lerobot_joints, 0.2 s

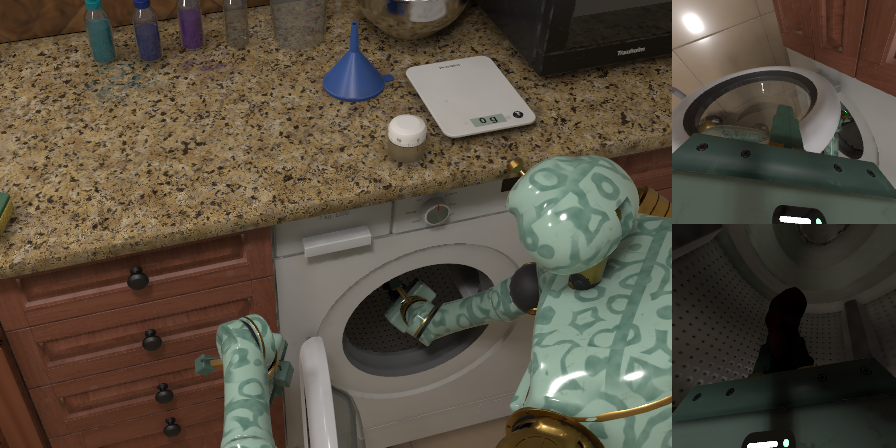R joints 52 15 -36 29 -45 -50 96, 659 -439 346, 62 -64 -45, -33 -74 59, 18. L joints 104 34 -87 89 -113 81 -136, 640 99 631, 2 -34 -94, 24 -91 34, 0. Torso joints 48. Camera 141 804 1803, 35 -64 -68, -88 -48 0
{"right_j1.pos": 51.9, "right_j2.pos": 14.6, "right_j3.pos": -36.1, "right_j4.pos": 28.9, "right_j5.pos": -45.4, "right_j6.pos": -50.5, "right_j7.pos": 96.3, "right_grip.pos": 16, "left_j1.pos": 103.6, "left_j2.pos": 33.8, "left_j3.pos": -87.2, "left_j4.pos": 89.4, "left_j5.pos": -113.3, "left_j6.pos": 80.6, "left_j7.pos": -135.6, "left_grip.pos": 0, "t1.pos": 47.9}

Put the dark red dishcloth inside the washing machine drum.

{"right_j1.pos": 52.8, "right_j2.pos": 14.4, "right_j3.pos": -36.0, "right_j4.pos": 27.4, "right_j5.pos": -45.4, "right_j6.pos": -50.3, "right_j7.pos": 96.1, "right_grip.pos": 45, "left_j1.pos": 103.3, "left_j2.pos": 34.0, "left_j3.pos": -87.1, "left_j4.pos": 89.4, "left_j5.pos": -113.3, "left_j6.pos": 80.2, "left_j7.pos": -135.7, "left_grip.pos": 0, "t1.pos": 47.9}
